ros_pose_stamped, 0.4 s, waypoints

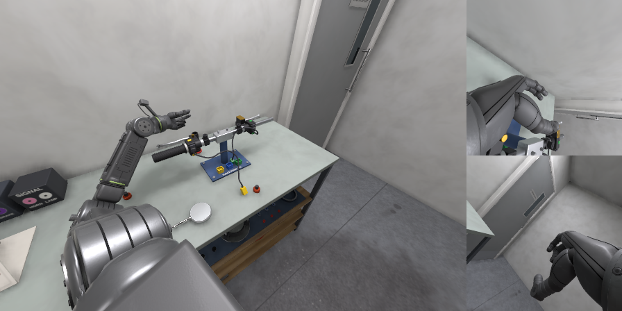R 490 -290 241, 62 17 -77, 74 19 64, 31, tips 12 9 91, 13 69 91, 5 36 62, -8 34 55, -18 32 50. L 433 630 265, 93 -33 17, -36 -73 58, 52, tips 12 -7 104, 20 -72 105, 5 -71 105, -8 -34 56, -18 -33 50. Base. Head 43 40. Camera 113 59 551, 56 53 -64, 69 -73 0
right_pose: {position: {x: 0.4905, y: -0.2900, z: 0.2411}, orientation: {x: 0.575, y: 0.744, z: 0.270, w: 0.206}}
right_gripper: {position: 0.0315}
right_thumb: {thumb_x: 0.0124, thumb_y: 0.0088, thumb_z: 0.0913}
right_index: {index_x: 0.0127, index_y: 0.0694, index_z: 0.0913}
right_middle: {middle_x: 0.0051, middle_y: 0.0364, middle_z: 0.0618}
right_ring: {ring_x: -0.0084, ring_y: 0.0339, ring_z: 0.0554}
right_little: {little_x: -0.0181, little_y: 0.0324, little_z: 0.0499}
left_pose: {position: {x: 0.4331, y: 0.6298, z: 0.2651}, orientation: {x: 0.639, y: 0.093, z: 0.675, w: 0.358}}
left_gripper: {position: 0.0516}
left_thumb: {thumb_x: 0.0124, thumb_y: -0.0072, thumb_z: 0.1042}
left_index: {index_x: 0.0198, index_y: -0.0715, index_z: 0.1054}
left_middle: {middle_x: 0.0054, middle_y: -0.0713, middle_z: 0.1053}
left_ring: {ring_x: -0.0080, ring_y: -0.0340, ring_z: 0.0557}
left_little: {little_x: -0.0178, little_y: -0.0327, little_z: 0.0501}
base: {forward: 0.0000, left: 0.0000, turn_left: 0.000}
head: {pan: 0.758, tilt: 0.695}

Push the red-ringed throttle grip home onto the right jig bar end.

right_pose: {position: {x: 0.4903, y: -0.2899, z: 0.2411}, orientation: {x: 0.575, y: 0.744, z: 0.270, w: 0.206}}
right_gripper: {position: 0.0314}
right_thumb: {thumb_x: 0.0125, thumb_y: 0.0088, thumb_z: 0.0913}
right_index: {index_x: 0.0127, index_y: 0.0696, index_z: 0.0914}
right_middle: {middle_x: 0.0051, middle_y: 0.0364, middle_z: 0.0619}
right_little: {little_x: -0.0177, little_y: 0.0325, little_z: 0.0494}
left_pose: {position: {x: 0.3948, y: 0.7315, z: 0.1814}, orientation: {x: 0.654, y: -0.010, z: 0.709, w: 0.264}}
left_gripper: {position: 0.0518}
left_thumb: {thumb_x: 0.0122, thumb_y: -0.0070, thumb_z: 0.1042}
left_index: {index_x: 0.0193, index_y: -0.0715, index_z: 0.1053}
left_middle: {middle_x: 0.0054, middle_y: -0.0714, middle_z: 0.1053}
left_ring: {ring_x: -0.0081, ring_y: -0.0340, ring_z: 0.0558}
left_little: {little_x: -0.0173, little_y: -0.0326, little_z: 0.0494}
base: {forward: 0.0000, left: 0.0001, turn_left: 0.000}
